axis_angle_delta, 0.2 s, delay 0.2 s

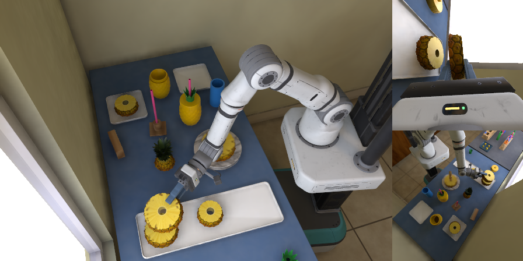R 630 266 118, 65 74 -19, 13 15 98, 28. Camera 583 747 1162, -4 -59 -81, -100 7 0

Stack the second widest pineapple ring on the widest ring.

position: 0.0 -4.5 9.6; rotation: 0.76 -0.60 0.26 3.0; gripper: 2.3
